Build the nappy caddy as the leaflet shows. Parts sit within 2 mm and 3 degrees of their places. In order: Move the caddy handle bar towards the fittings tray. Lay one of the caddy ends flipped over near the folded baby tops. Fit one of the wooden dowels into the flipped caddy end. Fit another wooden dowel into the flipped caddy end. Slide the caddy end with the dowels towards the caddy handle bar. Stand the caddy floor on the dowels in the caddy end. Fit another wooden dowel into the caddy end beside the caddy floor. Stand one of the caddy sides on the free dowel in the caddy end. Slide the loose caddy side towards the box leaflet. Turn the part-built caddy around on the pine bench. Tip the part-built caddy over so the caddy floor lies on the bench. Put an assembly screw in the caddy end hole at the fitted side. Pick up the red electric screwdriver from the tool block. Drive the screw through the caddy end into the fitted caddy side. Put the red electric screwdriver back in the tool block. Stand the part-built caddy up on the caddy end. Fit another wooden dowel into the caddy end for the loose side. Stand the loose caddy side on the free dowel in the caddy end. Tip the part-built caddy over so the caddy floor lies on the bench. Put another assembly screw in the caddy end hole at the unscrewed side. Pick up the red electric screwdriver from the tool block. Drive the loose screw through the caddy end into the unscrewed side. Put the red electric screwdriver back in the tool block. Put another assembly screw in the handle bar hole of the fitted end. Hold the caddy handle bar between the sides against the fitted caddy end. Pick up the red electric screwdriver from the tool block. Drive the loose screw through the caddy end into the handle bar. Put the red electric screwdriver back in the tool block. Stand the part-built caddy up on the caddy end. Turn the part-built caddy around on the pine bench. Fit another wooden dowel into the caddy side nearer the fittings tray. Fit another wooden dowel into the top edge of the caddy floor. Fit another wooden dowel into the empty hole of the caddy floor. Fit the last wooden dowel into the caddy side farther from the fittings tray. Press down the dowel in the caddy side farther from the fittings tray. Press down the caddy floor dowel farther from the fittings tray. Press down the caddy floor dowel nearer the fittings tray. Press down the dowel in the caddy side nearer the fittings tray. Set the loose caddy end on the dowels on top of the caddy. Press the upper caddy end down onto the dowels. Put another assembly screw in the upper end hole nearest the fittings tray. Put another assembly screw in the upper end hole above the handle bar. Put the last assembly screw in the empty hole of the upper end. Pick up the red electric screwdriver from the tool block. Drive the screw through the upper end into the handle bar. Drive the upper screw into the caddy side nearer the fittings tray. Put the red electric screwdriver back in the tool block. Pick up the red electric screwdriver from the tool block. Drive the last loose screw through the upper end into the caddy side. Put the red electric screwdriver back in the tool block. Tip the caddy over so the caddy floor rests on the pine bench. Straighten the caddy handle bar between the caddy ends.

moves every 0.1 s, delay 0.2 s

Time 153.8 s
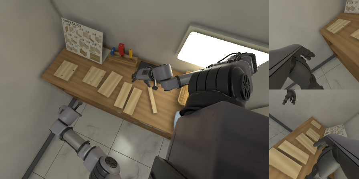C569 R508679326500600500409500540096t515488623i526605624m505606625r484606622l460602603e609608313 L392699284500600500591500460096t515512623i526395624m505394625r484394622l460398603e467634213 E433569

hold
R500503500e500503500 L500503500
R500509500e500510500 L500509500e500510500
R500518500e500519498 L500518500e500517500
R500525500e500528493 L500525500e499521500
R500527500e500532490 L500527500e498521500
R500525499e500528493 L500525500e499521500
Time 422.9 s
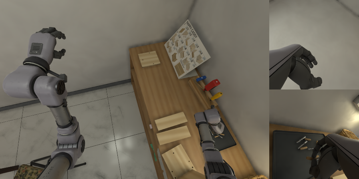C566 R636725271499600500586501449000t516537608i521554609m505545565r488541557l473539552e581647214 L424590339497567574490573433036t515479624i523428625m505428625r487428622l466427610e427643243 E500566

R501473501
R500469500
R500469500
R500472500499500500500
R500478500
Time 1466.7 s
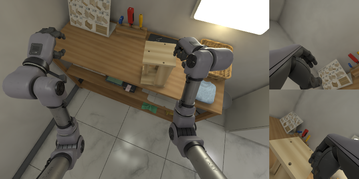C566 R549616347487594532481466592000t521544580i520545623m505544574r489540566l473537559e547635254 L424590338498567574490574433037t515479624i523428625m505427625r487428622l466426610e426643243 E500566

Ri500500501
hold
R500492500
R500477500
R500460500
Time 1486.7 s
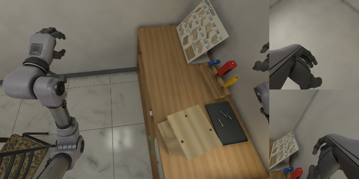C566 R617594316516589542554457572014t515524609i522563610m505544574r489540566l473537559e622612218 L424590338498567574490574433037t515479624i523428625m505427625r487428622l466426610e426643243 E500566

R521560484492519510500t500494499i500499500m500500499r500500499
R519559483493518509500t500496499m500499500r500501500
R518559481493517509500t500502500m500500501r500500501
R517558478494517508500t500504500
R516558475494517507500t500504500
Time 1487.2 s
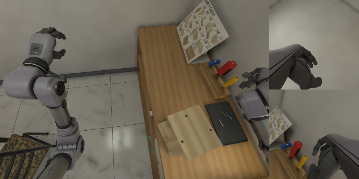C566 R627626307509596525581478554012t516525608i522562609m505543574r489540566l473537559e621618207 L424590338498567574490574433037t515479624i523428625m505427625r487428622l466426610e426643243 E500566

R514558473494516506500t500503499i500497499r500500499
R514557471494516505500t501512496i499488494m500500497r500500497l500501498
R513556468494516505500t500501500i500501500m500500499r500500499l500500501
R511553466494515504500t499500501i500504501r500500501l500500501
R509553463493515503500t499496502m500500501
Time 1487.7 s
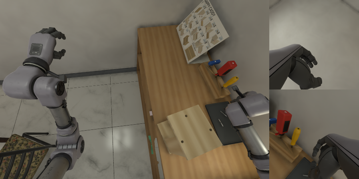C566 R633655292504599514595492529000t516535606i522554606m505544573r489540565l473538558e616624197 L424590338498567574490574433037t515479624i523428625m505427625r487428622l466426610e426643243 E500566

R508552461494515503500t500499501m500500501r500500501
R506547462494513503500i500500501
R505541464495511502500
R503531470496509501500
R502524477496507500500
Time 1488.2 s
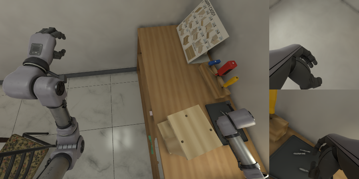C566 R637680273500600503600499506006t516531608i522562610m505543574r489540566l473538560e610629187 L424590338498567574490574433037t515479624i523428625m505427625r487428622l466426610e426643243 E500566

R501513487498504500500
hold
R500500499
hold
R500500500
